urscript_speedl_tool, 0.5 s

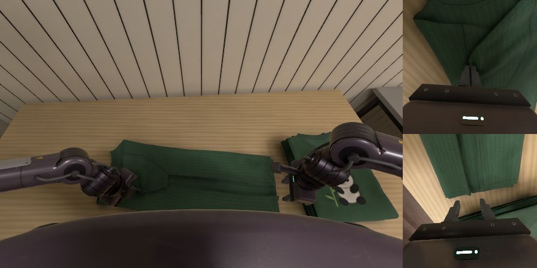R 280 571 137, 0 100 0, 20 0 98, 47. L -260 656 155, 6 99 10, 49 -12 86, 3. Base. Head 0 58. Camera 684, 0 85 53, 100 0 0

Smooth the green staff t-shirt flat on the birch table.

speedl(in_tool([0.000, 0.000, 0.000, 0.00, 0.00, 0.00]), a=5) # right
rq_move(147) # right
speedl(in_tool([0.001, 0.003, -0.003, 0.01, 0.00, 0.01]), a=5) # left
rq_move(255) # left
set_base([0.000, 0.000, 0.000])
set_head([0.00, 0.00])
